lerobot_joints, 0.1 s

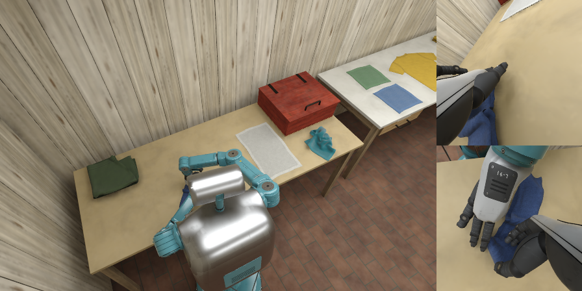R joints 80 2 -92 68 71 -85 -53, 497 -34 867, 34 -58 -74, -38 63 -68, 46, tips 15 18 124, 21 76 125, 4 82 126. L joints 29 9 -58 106 8 -80 32, 391 -35 808, -6 3 -100, -85 52 6, 29, tips 56 -104 74, 27 -144 96, 4 -153 102. Torso joints 319. Base. Camera -370 174 2299, 57 -24 -78, -43 -90 -4
{"right_j1.pos": 80.1, "right_j2.pos": 1.9, "right_j3.pos": -92.3, "right_j4.pos": 67.8, "right_j5.pos": 71.3, "right_j6.pos": -84.8, "right_j7.pos": -53.1, "right_grip.pos": 47, "right_thumb_x.pos": 15.0, "right_thumb_y.pos": 18.4, "right_thumb_z.pos": 124.5, "right_index_x.pos": 21.0, "right_index_y.pos": 76.4, "right_index_z.pos": 125.5, "right_middle_x.pos": 4.1, "right_middle_y.pos": 81.6, "right_middle_z.pos": 126.4, "left_j1.pos": 29.2, "left_j2.pos": 9.3, "left_j3.pos": -58.4, "left_j4.pos": 105.9, "left_j5.pos": 7.8, "left_j6.pos": -80.1, "left_j7.pos": 31.6, "left_grip.pos": 31, "left_thumb_x.pos": 55.6, "left_thumb_y.pos": -103.9, "left_thumb_z.pos": 74.4, "left_index_x.pos": 26.8, "left_index_y.pos": -143.8, "left_index_z.pos": 96.4, "left_middle_x.pos": 3.9, "left_middle_y.pos": -153.0, "left_middle_z.pos": 102.4, "t1.pos": 318.7, "forward.pos": 0.0, "left.pos": 0.0, "turn_left.pos": 0.0}

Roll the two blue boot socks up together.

{"right_j1.pos": 79.4, "right_j2.pos": 5.3, "right_j3.pos": -88.1, "right_j4.pos": 68.3, "right_j5.pos": 75.4, "right_j6.pos": -82.7, "right_j7.pos": -57.5, "right_grip.pos": 44, "right_thumb_x.pos": 14.9, "right_thumb_y.pos": 18.1, "right_thumb_z.pos": 124.7, "right_index_x.pos": 21.1, "right_index_y.pos": 75.5, "right_index_z.pos": 125.5, "right_middle_x.pos": 4.4, "right_middle_y.pos": 75.7, "right_middle_z.pos": 125.2, "left_j1.pos": 29.2, "left_j2.pos": 9.3, "left_j3.pos": -58.4, "left_j4.pos": 105.9, "left_j5.pos": 7.8, "left_j6.pos": -80.1, "left_j7.pos": 31.6, "left_grip.pos": 31, "left_thumb_x.pos": 54.7, "left_thumb_y.pos": -103.9, "left_thumb_z.pos": 74.4, "left_index_x.pos": 26.8, "left_index_y.pos": -143.8, "left_index_z.pos": 96.4, "left_middle_x.pos": 3.7, "left_middle_y.pos": -153.4, "left_middle_z.pos": 101.9, "t1.pos": 318.8, "forward.pos": 0.0, "left.pos": 0.0, "turn_left.pos": 0.0}
